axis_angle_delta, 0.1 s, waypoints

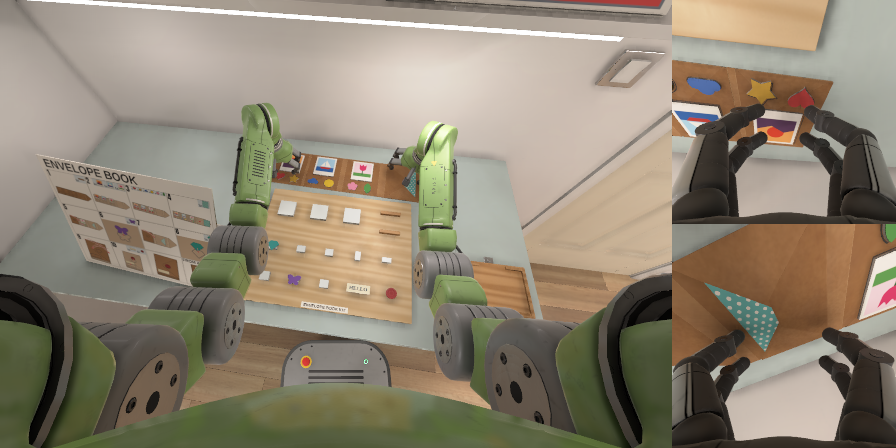R 680 -237 33, 45 -1 -89, 44 87 21, 86, tips 18 -52 147, 18 51 146, -18 51 146, -18 -51 147. L 695 168 38, 33 -4 -94, 7 100 -2, 43, tips 18 30 147, 18 -30 148, -18 -28 147, -18 28 147. Base. Head 0 60. Camera 99 0 691, 50 0 -87, 0 -100 0

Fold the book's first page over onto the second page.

right position: 0.0 0.0 -0.4; rotation: 0.96 -0.26 0.05 1.1; gripper: 8.6; thumb: 0.0 0.0 0.0; index: 0.0 0.1 0.0; ring: 0.0 0.0 0.0
left position: 0.7 0.5 0.1; rotation: -0.21 -0.12 0.97 4.9; gripper: 4.1; thumb: 0.0 -0.1 0.0; index: 0.0 0.1 -0.1; middle: 0.0 0.0 0.0; ring: 0.0 0.0 0.0
base: 0.0 0.0 0.0
head: 0.2 -1.0
